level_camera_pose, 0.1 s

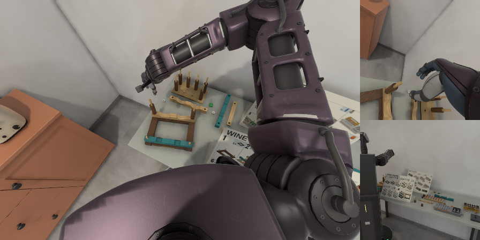R -125 409 360, 1 100 2, -61 -1 79, 38, tips 13 14 104, 20 65 105, 6 65 105, -8 34 56, -18 33 50. Base. Camera 642, 0 89 45, 100 0 0
R469602340501600502439499579038t500500500i500500500m500500500r500500500l500500500 B500500500

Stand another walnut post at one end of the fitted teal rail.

R479594347501600501432500574038m500501500
